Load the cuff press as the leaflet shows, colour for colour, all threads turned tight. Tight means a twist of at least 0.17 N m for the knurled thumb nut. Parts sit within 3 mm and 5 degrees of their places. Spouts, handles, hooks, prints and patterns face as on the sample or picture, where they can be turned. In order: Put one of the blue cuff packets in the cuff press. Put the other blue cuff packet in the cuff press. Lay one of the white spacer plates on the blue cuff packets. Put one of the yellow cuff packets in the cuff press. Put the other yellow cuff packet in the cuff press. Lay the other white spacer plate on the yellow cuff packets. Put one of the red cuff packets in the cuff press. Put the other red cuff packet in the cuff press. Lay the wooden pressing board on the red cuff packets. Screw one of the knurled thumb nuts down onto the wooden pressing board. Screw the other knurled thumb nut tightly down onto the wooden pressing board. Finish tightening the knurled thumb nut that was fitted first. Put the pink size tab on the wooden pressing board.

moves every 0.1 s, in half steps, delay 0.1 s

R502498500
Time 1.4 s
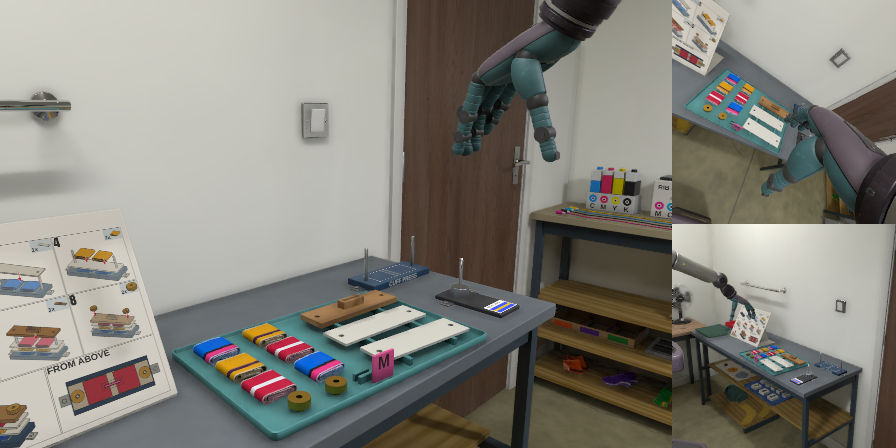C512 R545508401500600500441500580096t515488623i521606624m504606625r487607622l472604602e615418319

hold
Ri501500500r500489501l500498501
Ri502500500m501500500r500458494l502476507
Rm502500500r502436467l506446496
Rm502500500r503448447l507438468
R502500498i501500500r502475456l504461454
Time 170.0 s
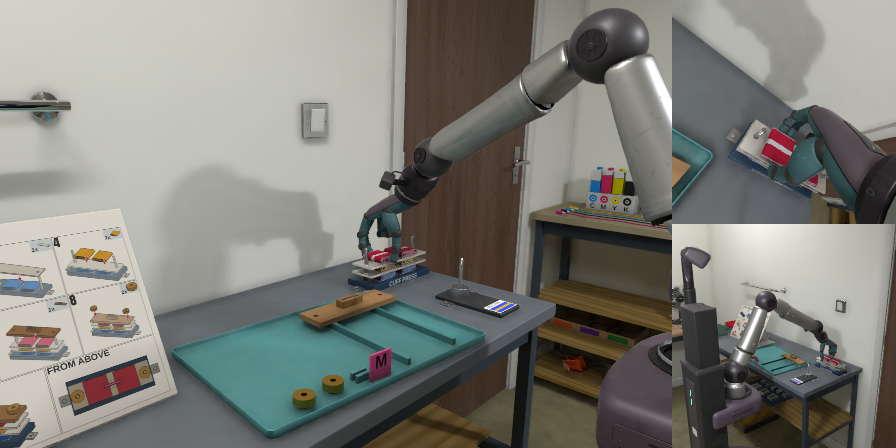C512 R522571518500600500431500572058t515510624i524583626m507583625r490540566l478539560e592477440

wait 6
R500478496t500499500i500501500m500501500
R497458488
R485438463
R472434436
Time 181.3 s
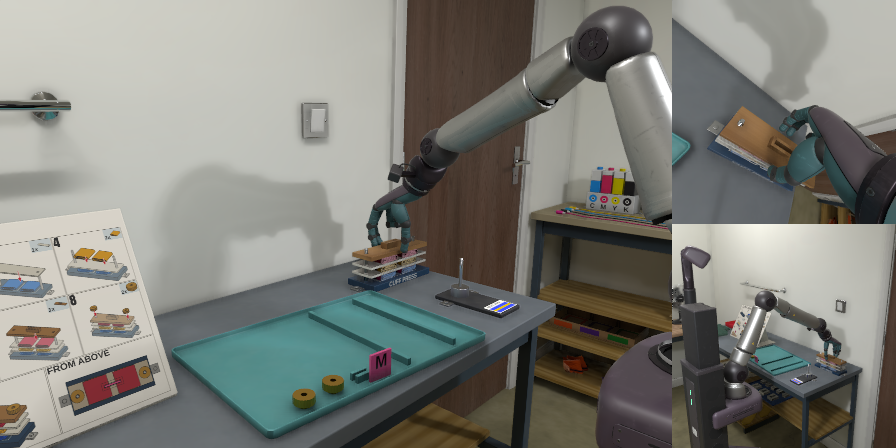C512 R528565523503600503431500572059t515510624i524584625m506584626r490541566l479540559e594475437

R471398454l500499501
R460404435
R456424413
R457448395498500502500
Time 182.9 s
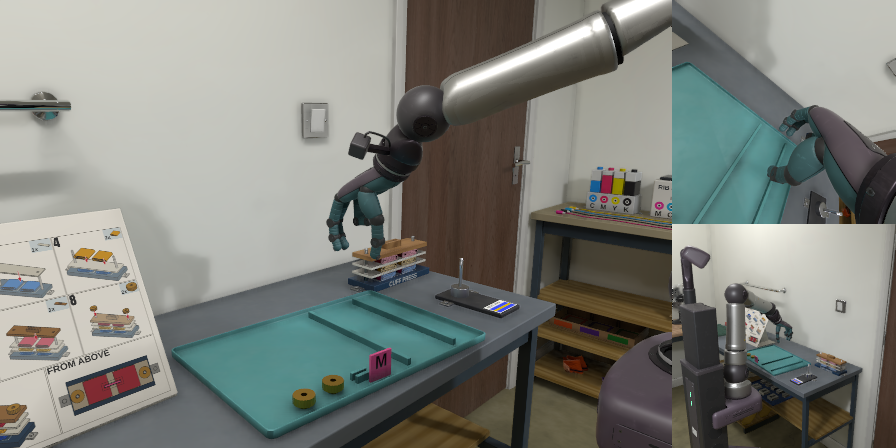C512 R506552448501600502431500572059t515510624i524584625m506584626r490540566l478539560e606467408

R476536378
R476544380498502500500
R478550382
R480554386498500502500
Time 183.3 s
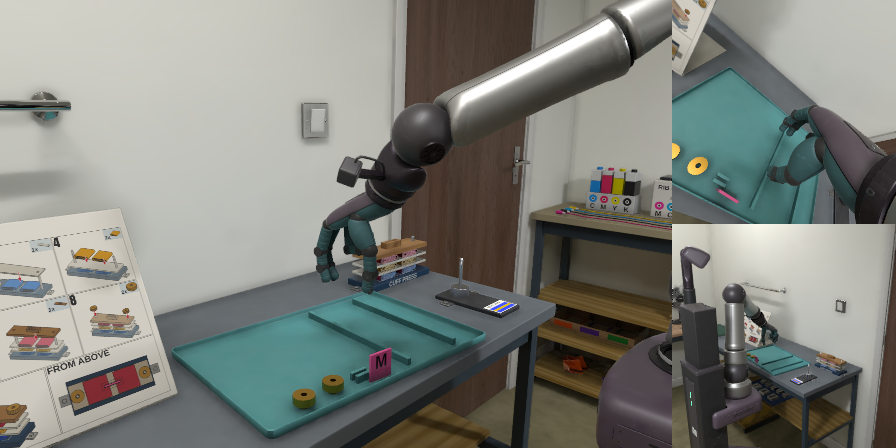C512 R501561424501600501431500572059t515510624i524584625m506584626r490540566l478539560e601468405

R481560396
R484566411
R488562437
R495552464
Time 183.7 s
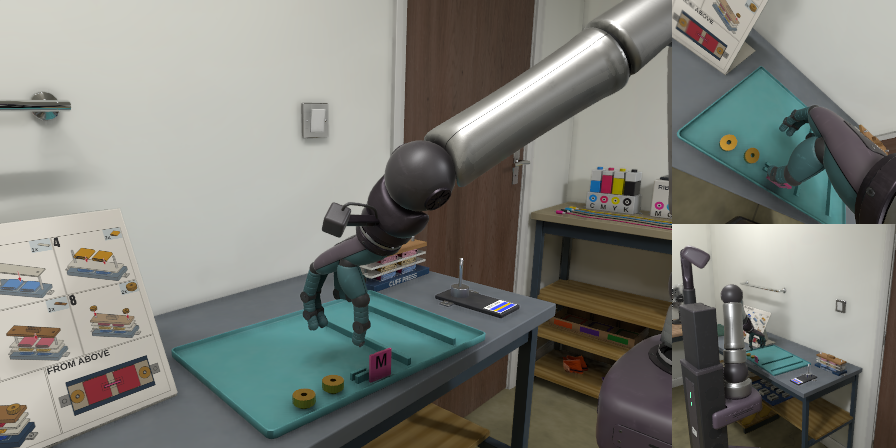C512 R498572407500600501431500572059t515510624i524584625m506584626r490540566l478539560e592471400

R499532486
hold
hold
hold
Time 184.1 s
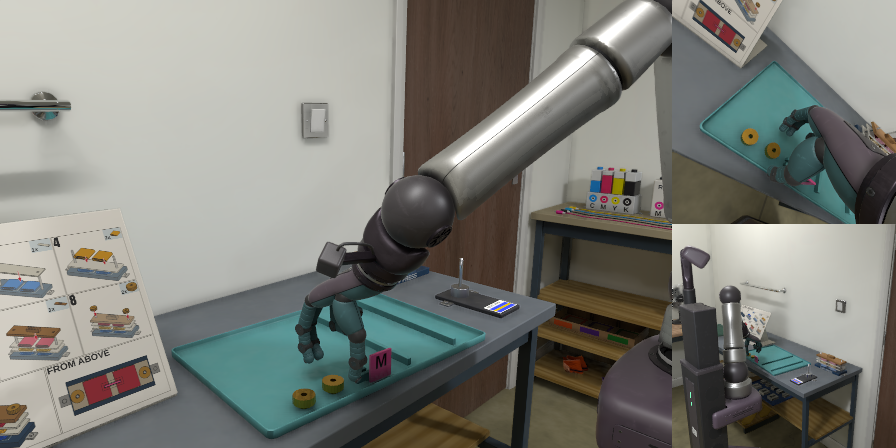C512 R497576406500600500431500572059t515510624i524584625m506584626r490540566l478539560e589472398

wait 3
R500500500t500512500i500488500m500488500
R500504500
R500506500t500511500i500489500m500489500
R502508502t500503500i500495500
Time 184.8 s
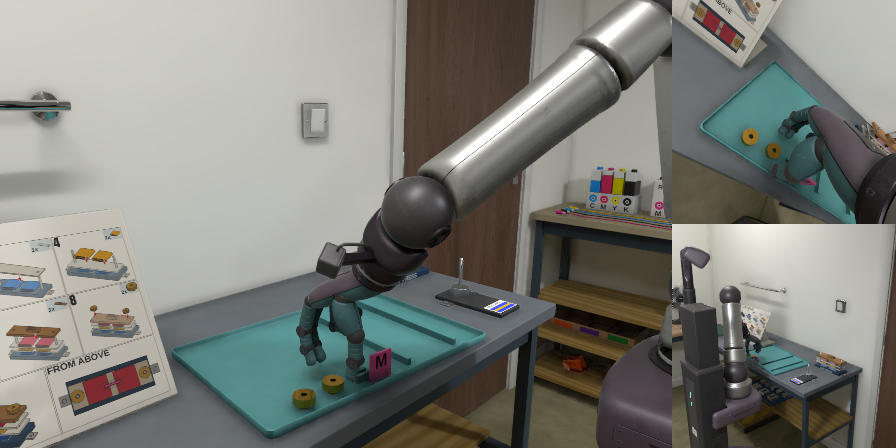C512 R497577406500600500431500572039t515520625i524574626m506574626r490540566l478539560e589472398

R502510502t500499500i500499500
R502512502t501508498i499495499m500495498r500500499l501500499
R502514500t500501500i500499500m500499500r500500501l501500500
R502516500t500501500r500500501
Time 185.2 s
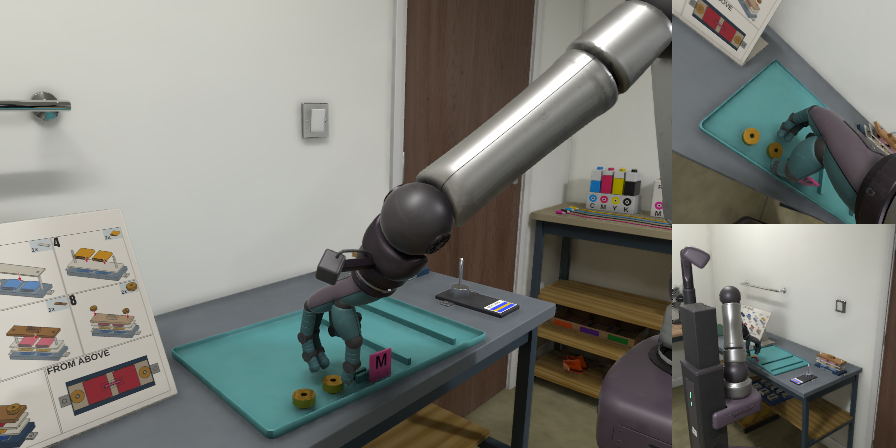C512 R497579406500600500430500572030t515524624i523569625m506569625r490540566l479539559e587472398

R502518500r500500501
R502518500i500501500m500501500
R502512500
hold
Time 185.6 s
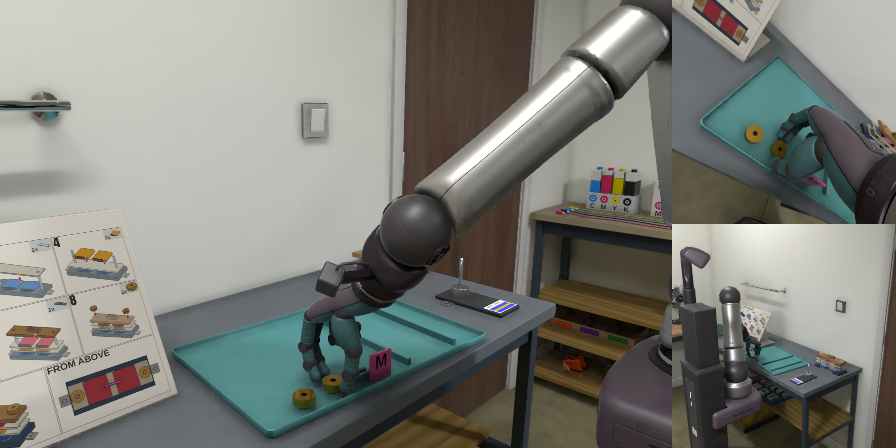C512 R497582406500600500430500572032t515523624i524570625m506570626r490540566l479539560e586473397

hold
hold
Rt500505500i500495500m500495500
hold
Rt500505500i500495500m500495500
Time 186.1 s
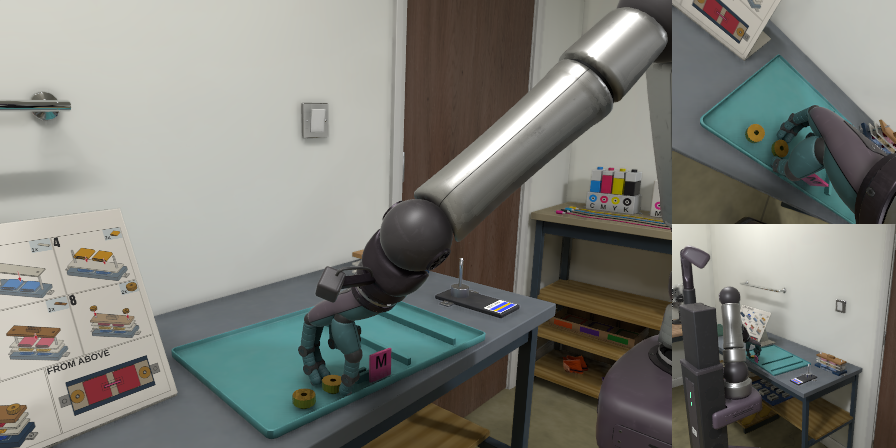C512 R497582406500600500431500572026t515526624i524567625m506567626r490540566l479539560e585473397

Rt500502500i500499500m500499500
Rt501516496i499493498m499492497r500500498l500501499
Rt503532488i498485495m499485493r500500497l500500497
Rt504538482i497481493m499481491
Rt504533485i497482494m500483492r500500497l501500497
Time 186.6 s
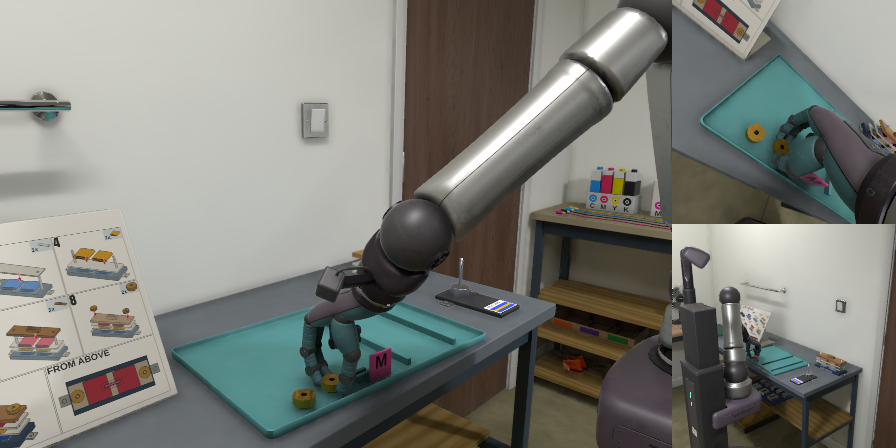C512 R497582406500600500431500572019t515530624i524564625m506565625r490540564l479539558e585473397

R502496502t503531487r500500497l501501497
R503480510t503527489i498483494m499484493
R505462520t502524491i498486496m499486495r500500497l500500498
R507444547t502519494i499489497m499489497r500500497l500500498
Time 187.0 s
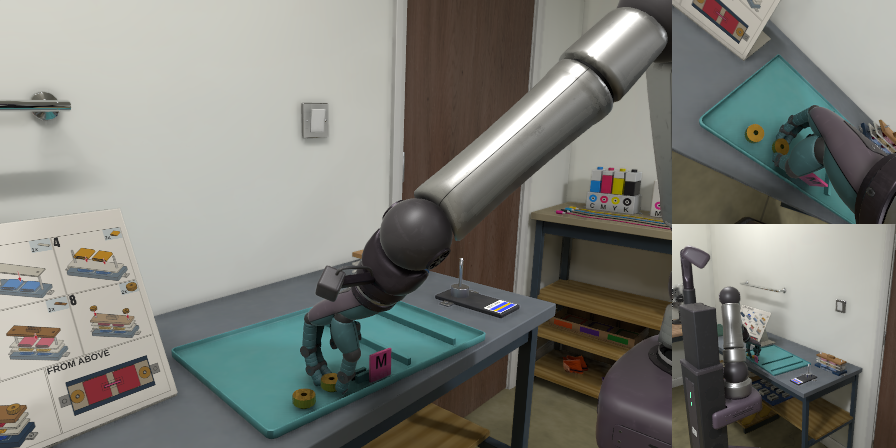C512 R497580407500600500431500572019t515530624i524564625m506564625r490540561l479540554e587472398

R509436571t501514495i499492497m500492497l500500498
R513434597t501510497i499493498m500493497r500501497l500501498
R516438609t501507498i499495499m500495498
R516444617t501510498i499495499m500495498l500501499
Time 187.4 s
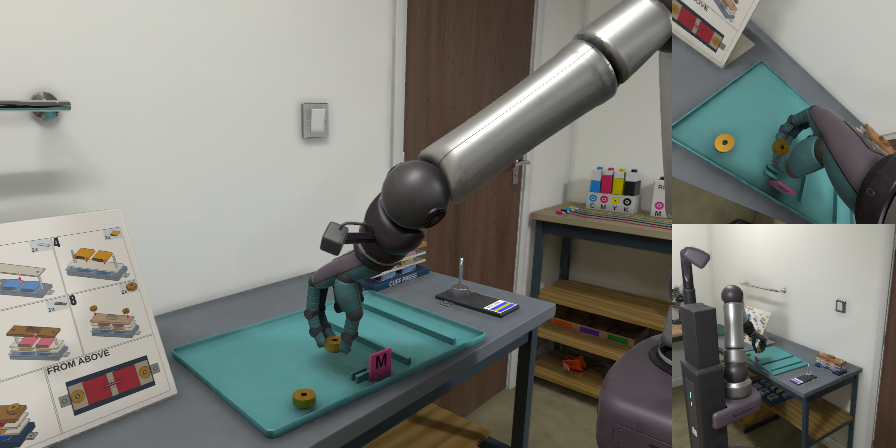C512 R499570420500600500431500572020t515529624i524564625m506564625r490540558l479540552e595469404

R516450619t501516496i498492498m500492497r500501499l500501499
R518452622
R518454622r499502499
R519456624t501515496
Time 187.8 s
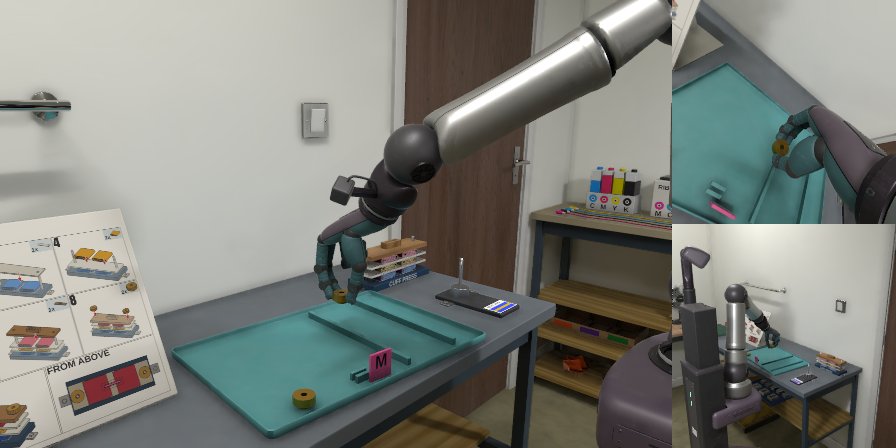C512 R501561441500600500431500572020t515529624i523564625m506564625r490541557l478541551e600468409

R519460624t501514496
R519460624i499493498m500493498
R521464624t501513497
R525468624
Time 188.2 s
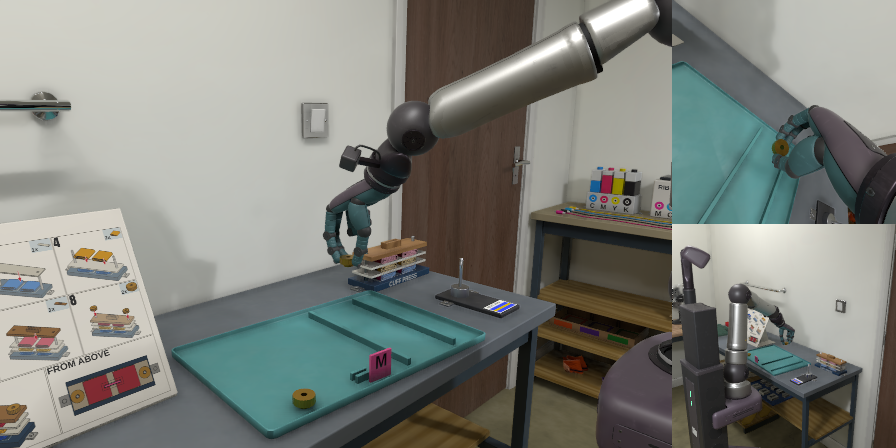C512 R504554463500600500431500572020t515529624i523564625m506564626r490543556l478541551e600468414

R527474626
R529480626t501512497i499494499m500494498
R529490626t501510498i499495499m500495498
R529504624t501508498i499496499
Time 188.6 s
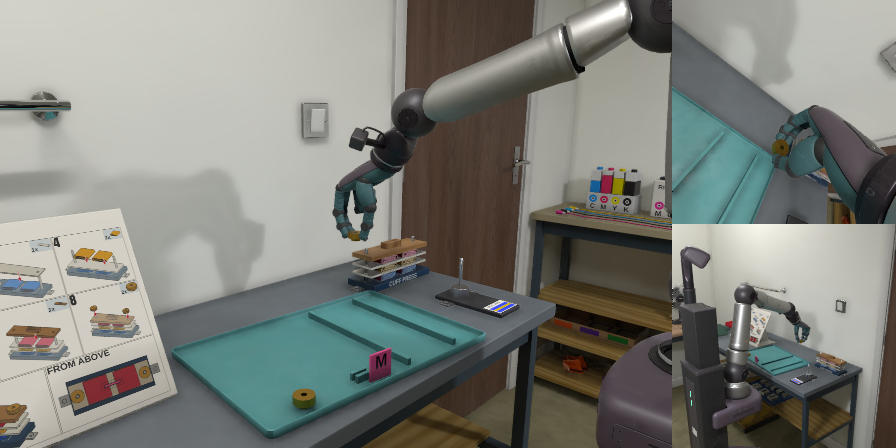C512 R509550486500600500431500572020t515529625i524564626m506564626r490543556l478541551e598469421

R528518620t501507498m500496498
R525534602t501506499i500497499m500497499r500500502l501500502
R521548578t501505499i500498499m500498499r500499503l501499503
R513546545t501508498i500497499m500496499
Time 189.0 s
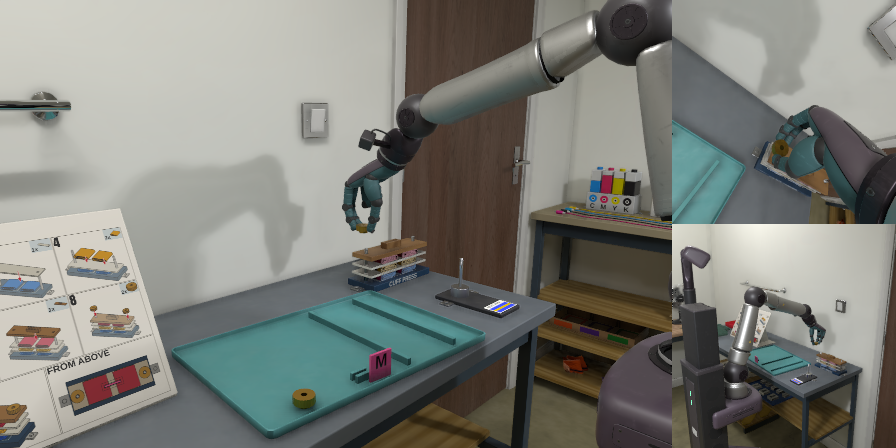C512 R513555506500600500431500572021t515528625i524564626m506564626r490542557l478541552e594473431

R506536523t501509498i499496499l500500501
R503520508t501510497m500495498r500501499l500500499
Rt501511497i499494498m500494498r500501498l500501498
hold
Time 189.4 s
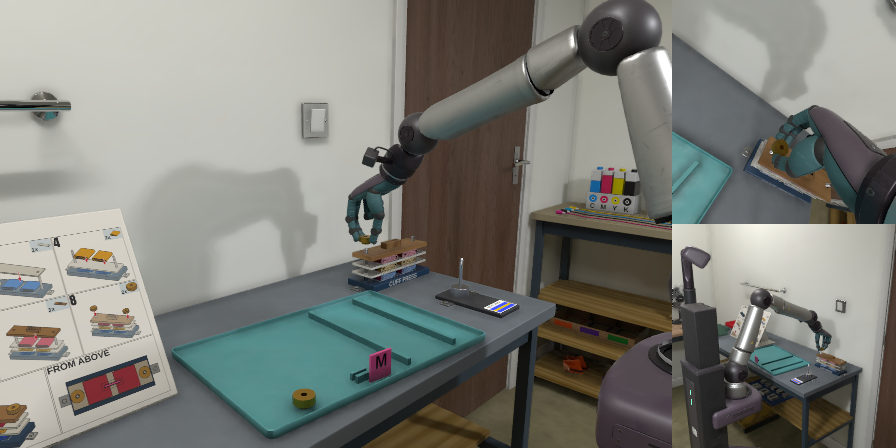C512 R514561511500600500430500572021t515528624i524564626m506564626r490542559l478541553e592474434

Rt501512497r500501498
R502498498t501514496i499493498m500493497l500500499
Rt501515496m500492497
R502502498r500500499
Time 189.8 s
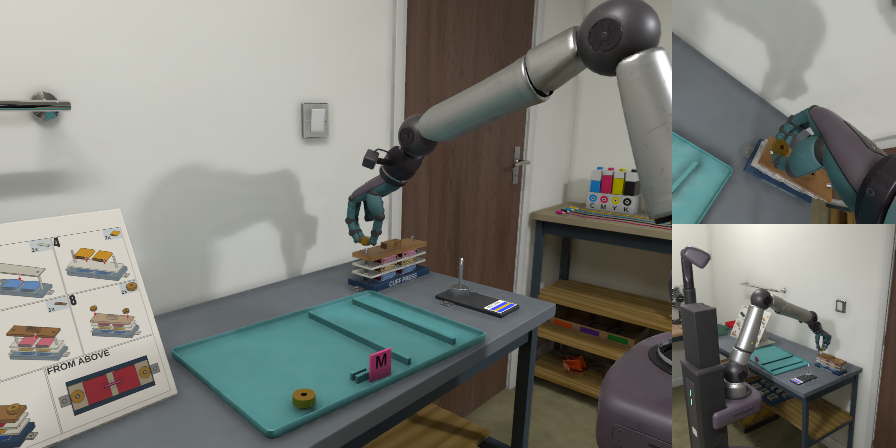C512 R514561510500600500431500572020t515529624i524564625m506564626r490543557l478542551e592474434

R502506498
R502510498
R502510498
R502510498
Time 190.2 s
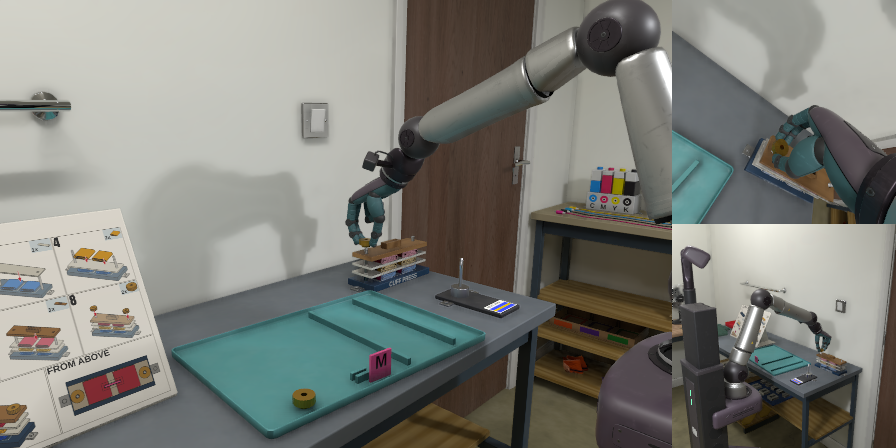C512 R514562510500600500431500572020t515529624i524563625m506564626r490543556l478541551e592475434

R502510498
R502510500t502514496m500493497
R502508500
R502504500
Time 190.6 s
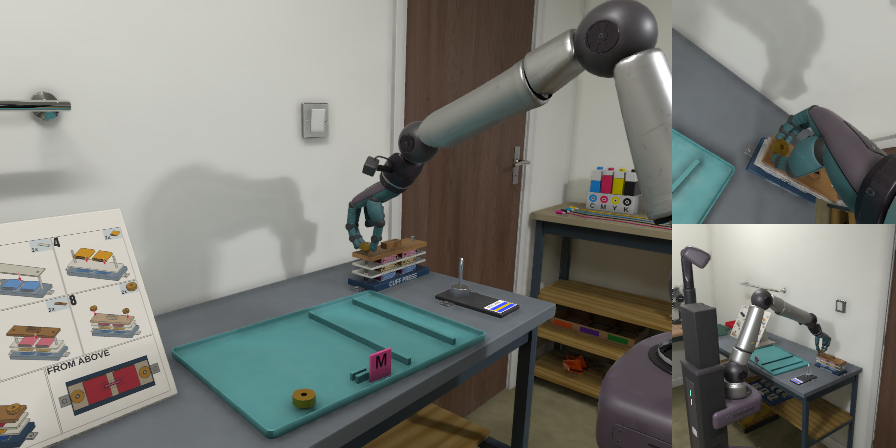C512 R514565510500600500431500572020t515529624i524563625m507564626r490543556l478541551e592475435

hold
Rt502515496
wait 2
Rt501508498i499496499m500496499
Rt500499500i500499500m500499500
R500502500t500498500i500502500m500502500
Rt500496500i500504500m500504500
Rt500492500i500510500m500510500r500499502l500500501
Rt500492500i500509500m500510500r500500504l501498503
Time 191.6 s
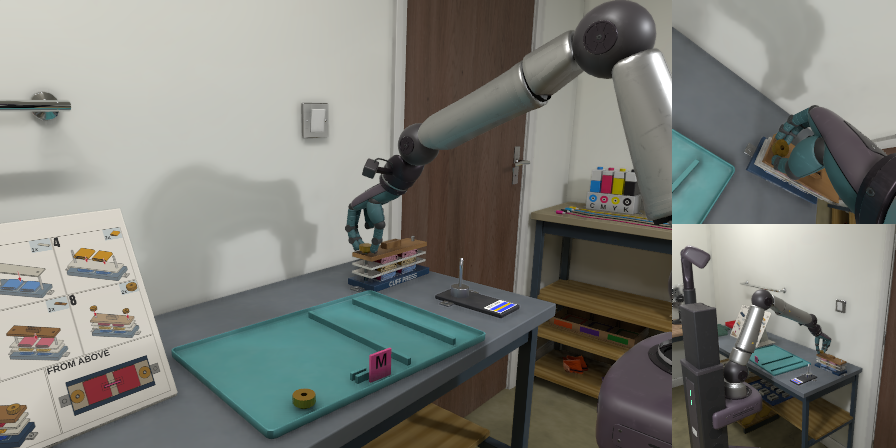C512 R514565510500600500431500572029t515524624i524568625m507568626r490543556l478541551e591475435

Rt500495500m500506500r500499503l501498505
Rt500499500r500498506l501499503
Rr500498505l500500502
Rr500500503l500500502
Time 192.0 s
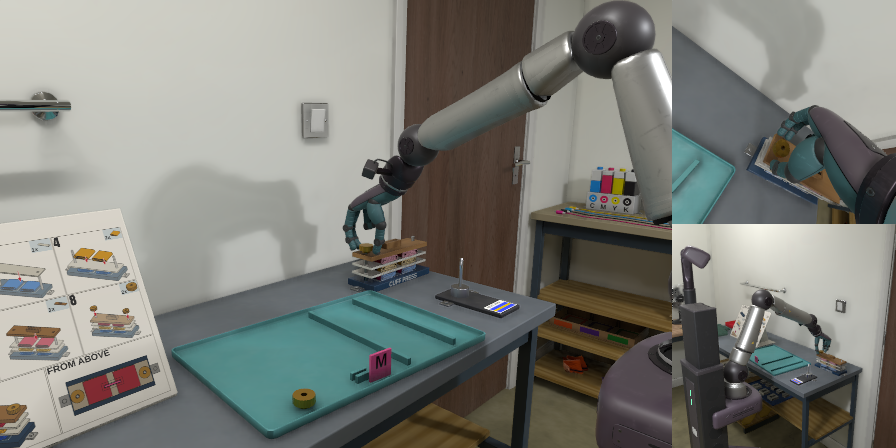C512 R514565510500600500431500572040t515519624i524574625m507575625r490541562l478540555e591475435

R500498502r500500502
R495500508r500500502
R483502509l500500502
R470504506r500500502
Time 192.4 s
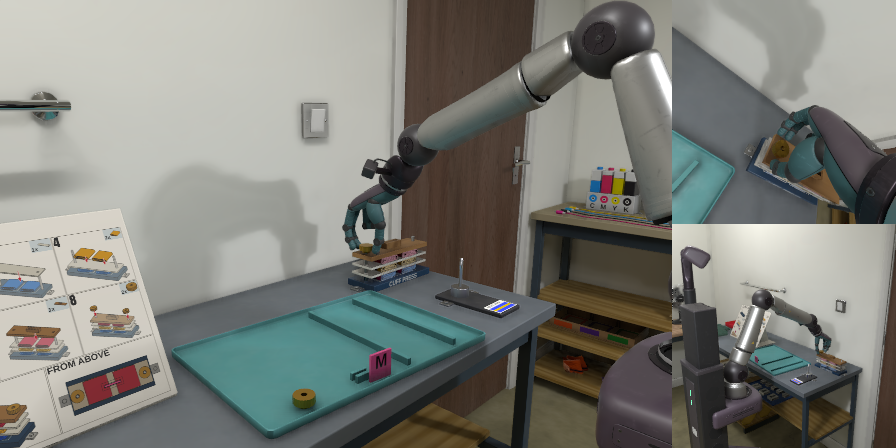C512 R513565511500600500431500572040t515519624i524574625m507574625r490541565l478539557e590476436

R462502505
R461500511l501500501
R468500524t502507500
R482498535t500510499
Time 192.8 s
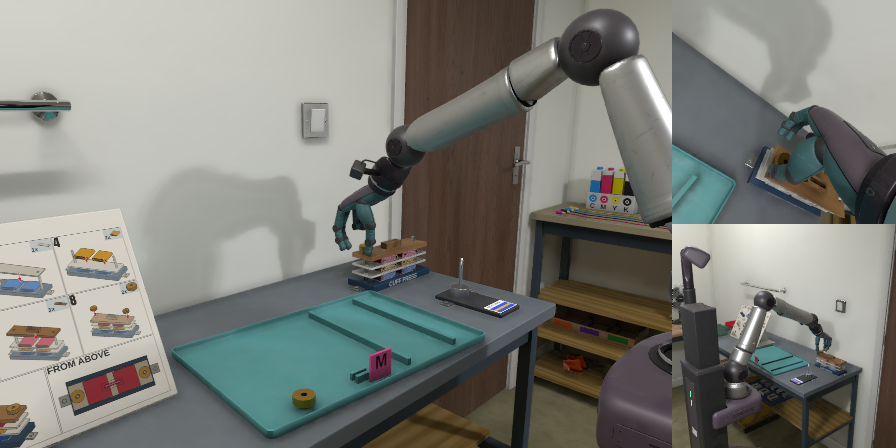C512 R507566512500600500430500572047t516512625i524574625m507574625r490541566l478539559e586479438

R499498540t498511499
R517498537t497508499
R530498526t496504499
R539498513t495500500
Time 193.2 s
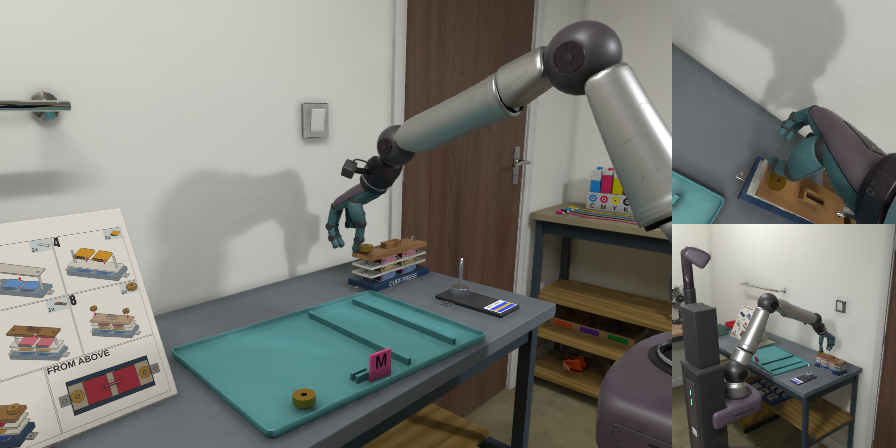C512 R506566518500600500431500572034t518525624i524574625m507574625r490541566l479539559e585481442

R538500495t496496500
R536500478t497492501
R522502467t499490501
R507500460t501489501
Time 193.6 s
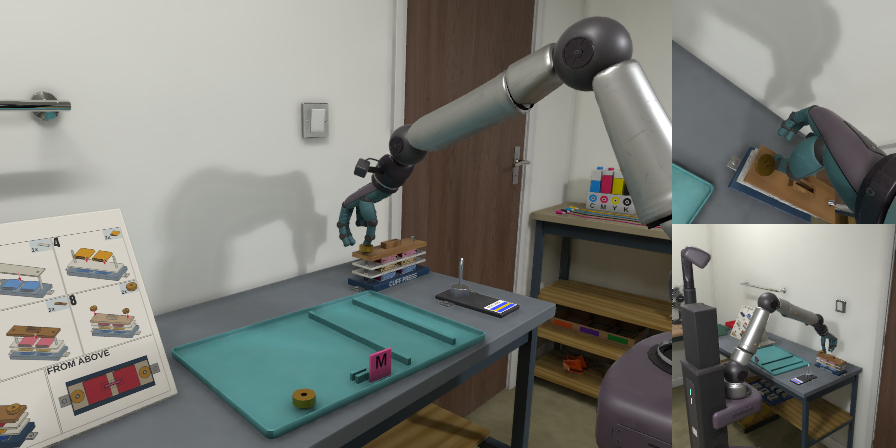C512 R512566518500600500431500572032t512527623i524574625m507574625r490541566l479539559e589478440

R489500461t503490501
R472500468t506492501
R463500483t508498501
R462500501t509503501
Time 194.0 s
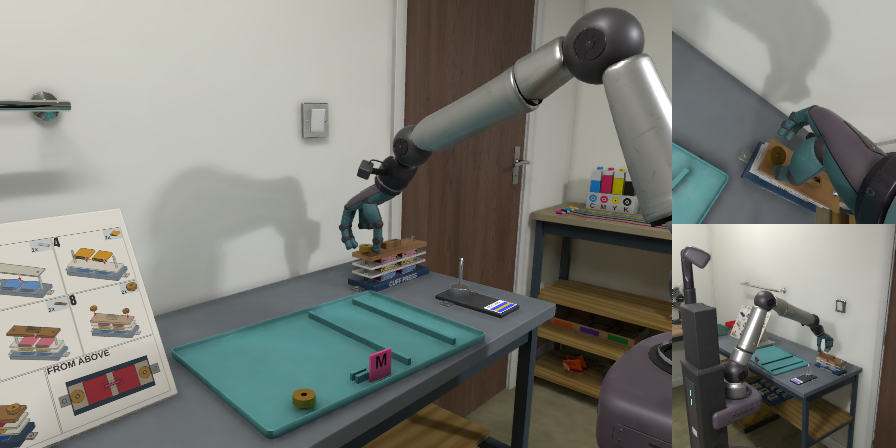C512 R511566512500600500430500572048t509511624i524574625m507574625r490541566l479539559e588477438

R469498518t508508501
R482498531t505511500
R497498536t501511500
R516498535t498510499
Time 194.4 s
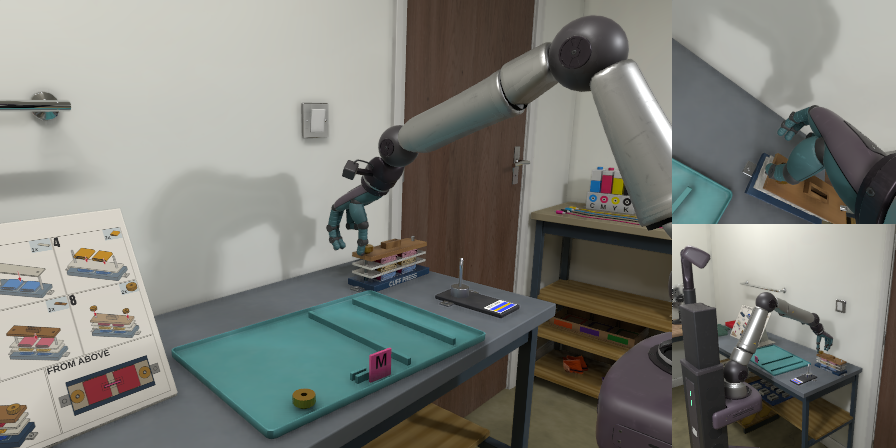C512 R505566515500600500430500572045t521515625i524574625m507574625r490541566l479539559e584480440

R530498526t495508499
R541498517
R544498503t490503500
R541502485t488495501
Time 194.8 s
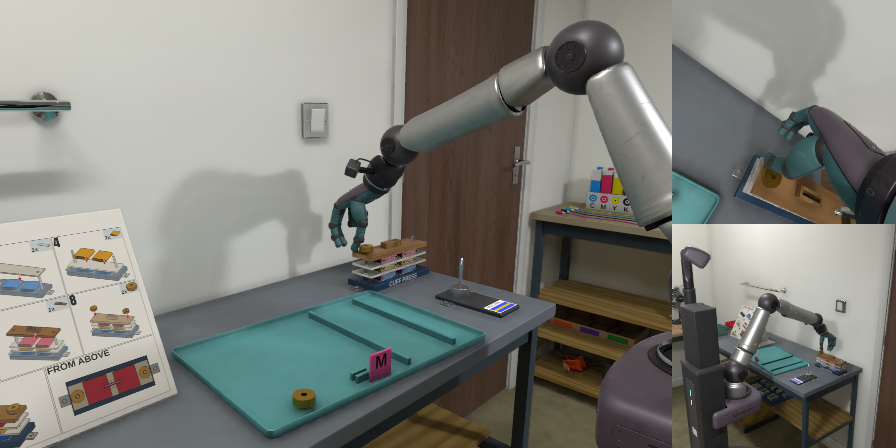C512 R509565519500600500431500572029t523530623i524574625m507574625r490541566l479539559e587479442

R526504468t489490501
R509504459t492485502
R497500458t496484502
R495498464t502486502
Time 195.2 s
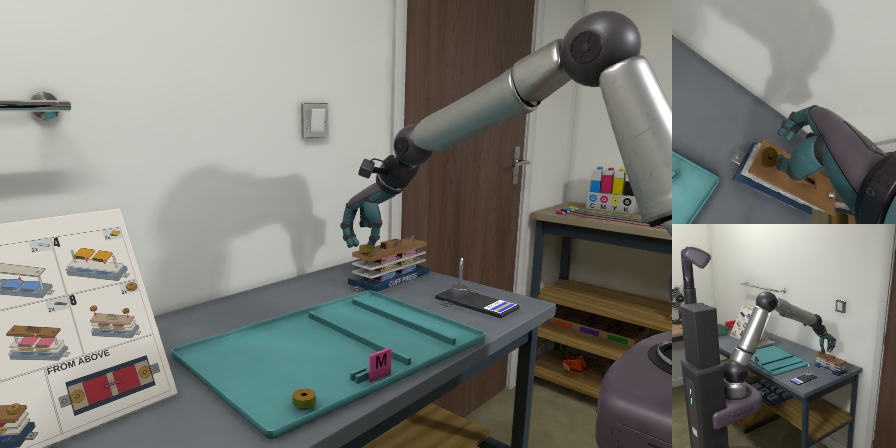C512 R513566514500600500431500572038t505522623i524574625m507574625r490541566l479539559e590477438

R498496474t507491501
R501496486t508496501
Rt506503500
Rt503506500
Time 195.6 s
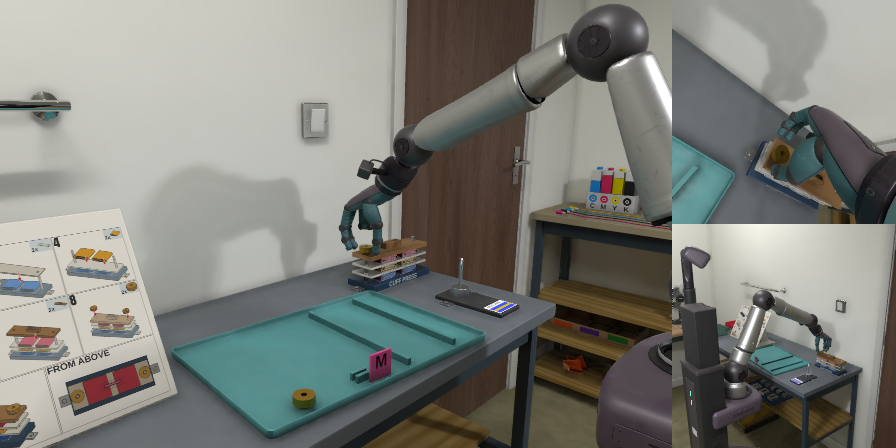C512 R512565511500600500430500572046t512513625i524574625m507574625r490541566l479539559e590476436

hold
hold
R486500503
R469502508
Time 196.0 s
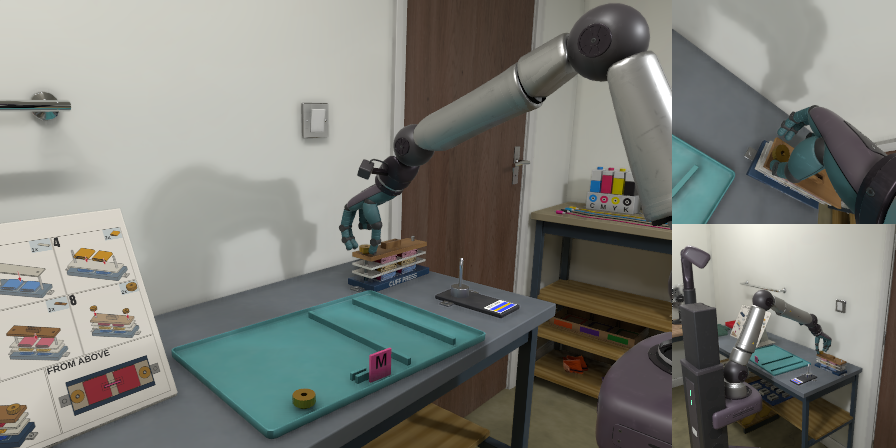C512 R512565511500600500431500572041t515518625i524574625m507574625r490541566l479539559e590476436

R461502517
R464502528t502505500
R483500539t500509499
R501500544t498511499
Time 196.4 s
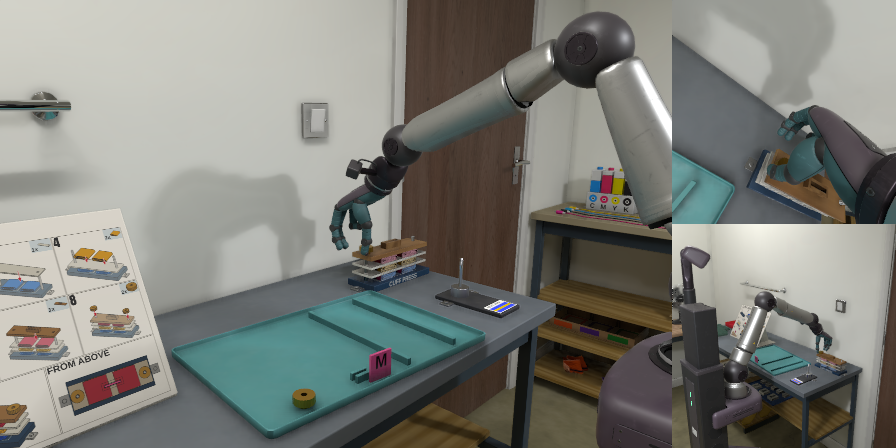C512 R505566514500600500431500572046t518513625i524574625m507574625r490541566l479539559e585480440

R511496541t495510499
R510496531t492505499
R507496519t493501500
Rt499497500
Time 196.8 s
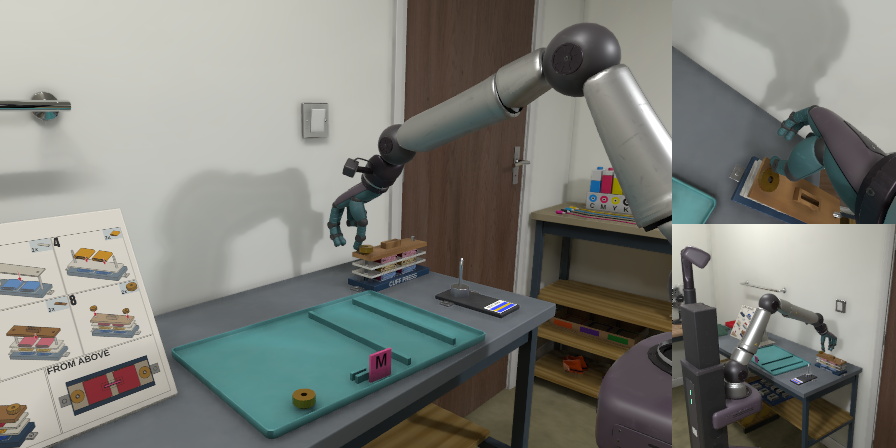C512 R506566520500600500431500572035t514524624i524574625m507574625r490541566l479539559e585481443

Rt501496501
Rt502496501
hold
hold
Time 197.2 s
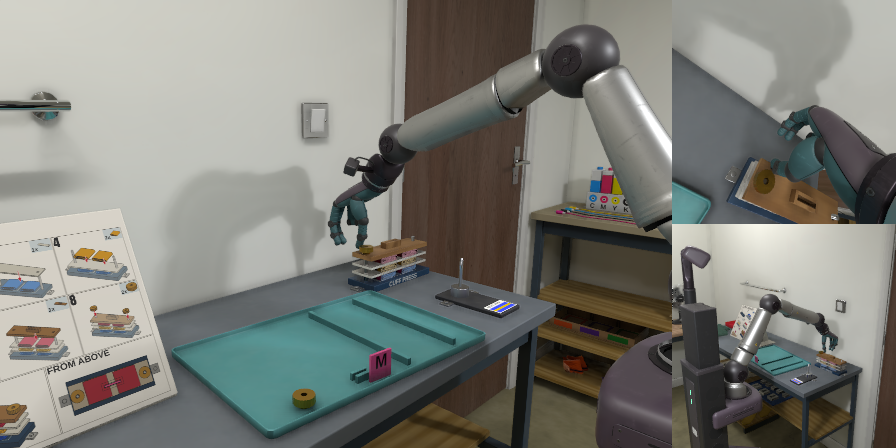C512 R506565521500600500431500572039t515520625i524574625m507574625r490541566l479539559e585481443

hold
R499482490
R498466476
R492454443
R490456415500498500500
R486466389
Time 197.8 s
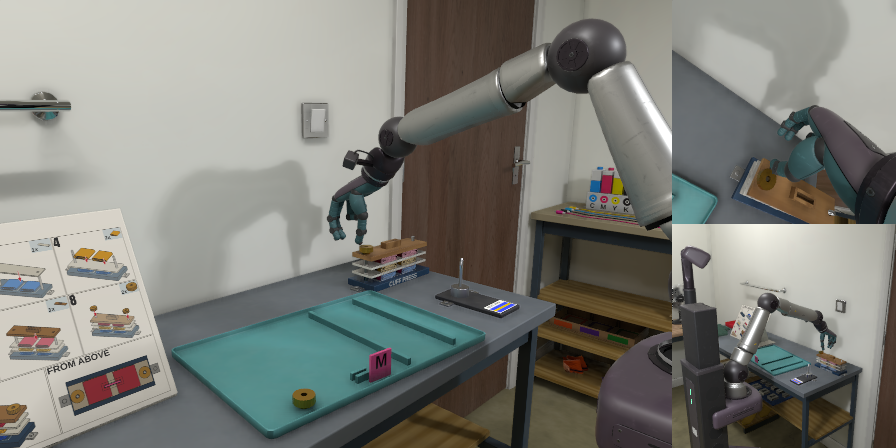C512 R505560515500600500430500572039t515520625i524574625m507574625r490541566l479539559e587478437

R484476379500496500500
R483486372
R483490371500496500500
R481494370
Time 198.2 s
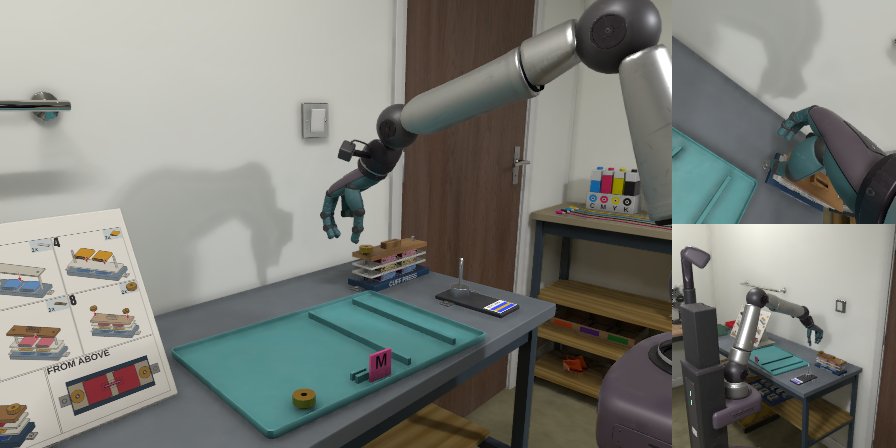C512 R502556493500600501429499570039t515520625i524574625m507574625r490541566l479539559e590472424

R483498371498496500500
R483500371
R483502369498496500500
R483502371500496500500
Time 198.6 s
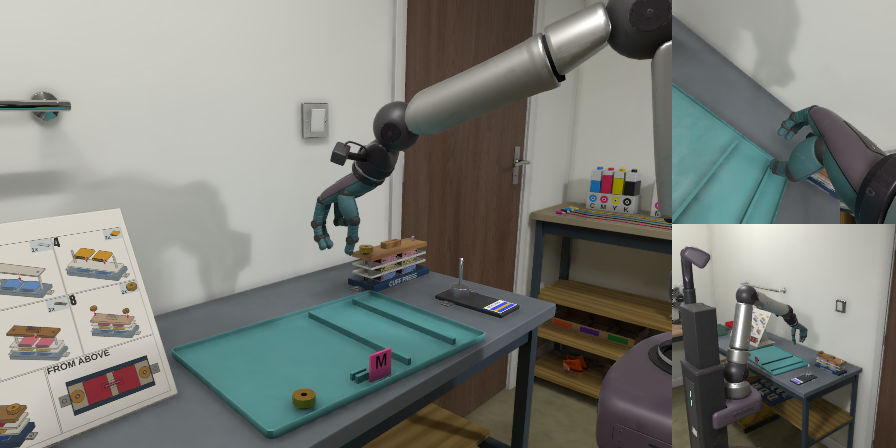C512 R498556470500600500428500569039t515520625i524574625m507574625r490541566l479539559e594470414

R483502371500496500500
R483502371500496500500
R483504371500494500500
R483504371500492500500
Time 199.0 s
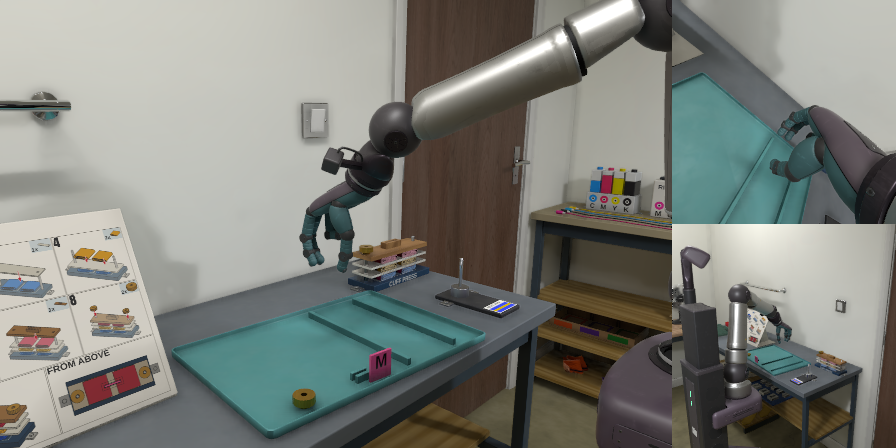C512 R495557447500600500426500567039t515520625i524574625m507574625r490541566l479539559e596469408

R483506371500488500500
R485514371498482500500
R485522373498476500500
R487534375500472500500
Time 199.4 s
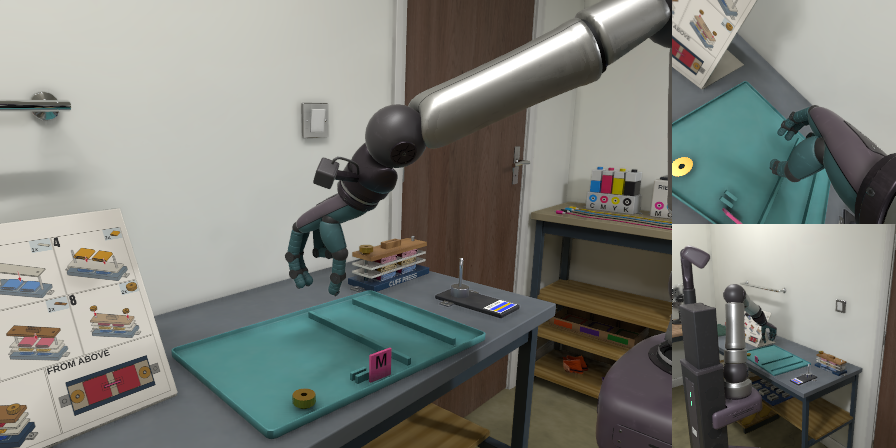C512 R492558424500600500421500561039t515520625i524574625m507574625r490541566l479539559e595469404

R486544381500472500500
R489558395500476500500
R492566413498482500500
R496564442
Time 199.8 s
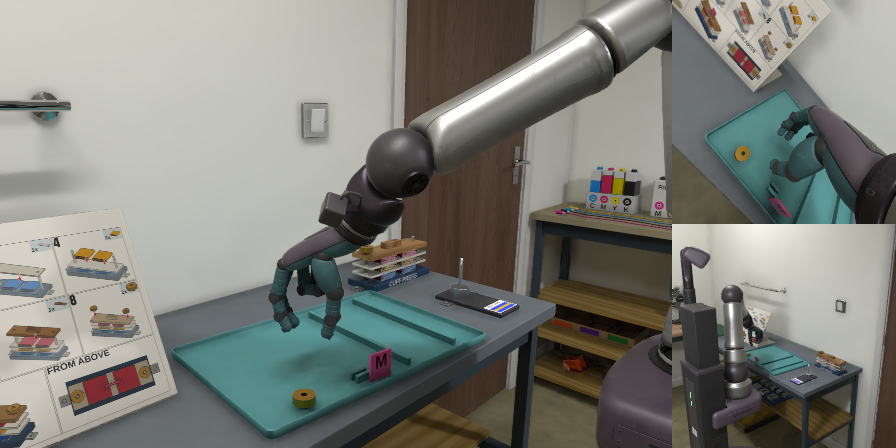C512 R489567403500600500412500547039t515520625i524574625m507574625r490541566l479539559e590471399

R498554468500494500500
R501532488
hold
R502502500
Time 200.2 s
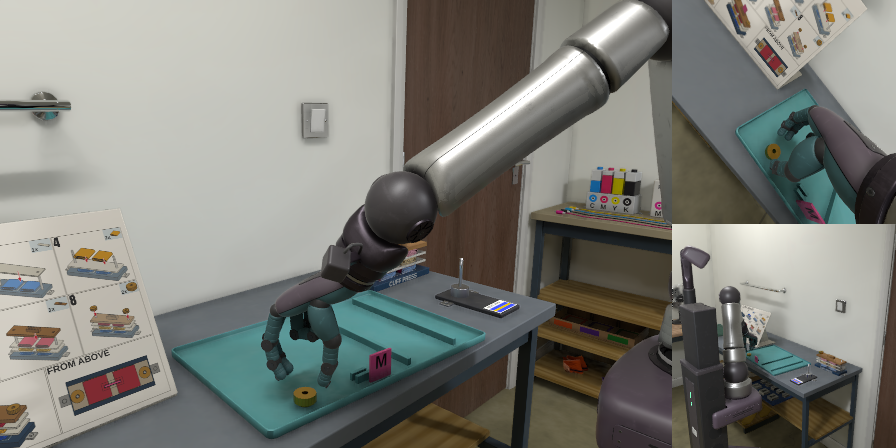C512 R488576397500600500410500544039t515520625i524574625m507574625r490541566l479539559e586473397

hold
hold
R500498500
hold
